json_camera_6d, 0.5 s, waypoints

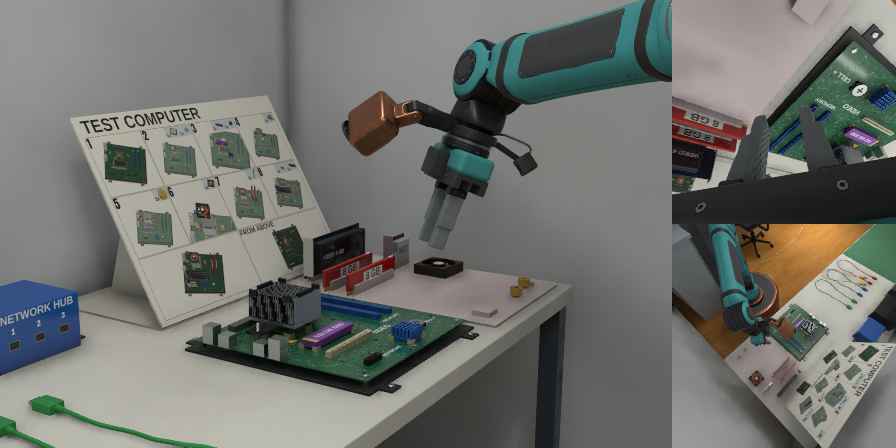R 131 17 1257, -33 93 12, 24 21 -95, 29. Camera 388, -1 -98 -22
{"arm": {"position": [0.131, 0.017, 1.257], "rotation": [0.910, 0.287, 0.299, 0.245, 0.209, -0.947], "gripper": 0.029}}

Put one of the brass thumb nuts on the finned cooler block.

{"arm": {"position": [0.262, 0.024, 1.347], "rotation": [0.707, -0.113, 0.698, 0.707, 0.147, -0.692], "gripper": 0.029}}
